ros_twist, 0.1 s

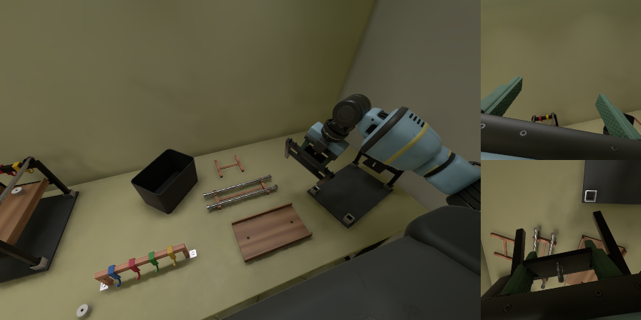R 511 -403 192, 20 17 -96, -87 -42 -25, 70. L 405 401 619, 99 -12 -7, -14 -92 -37, 110. Base. Head -20 44. Camera 159 -28 637, 68 -25 -70, -34 -94 0

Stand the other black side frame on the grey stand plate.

right_twist: {linear: {x: -0.135, y: -0.168, z: -0.055}, angular: {x: 0.72, y: 0.63, z: -0.23}}
right_gripper: {position: 0.060}
left_twist: {linear: {x: 0.000, y: 0.000, z: 0.000}, angular: {x: 0.00, y: 0.00, z: 0.00}}
left_gripper: {position: 0.110}
cmd_vel: {linear: {x: 0.000, y: 0.000}, angular: {z: 0.00}}
head: {pan: 0.00, tilt: 0.00}
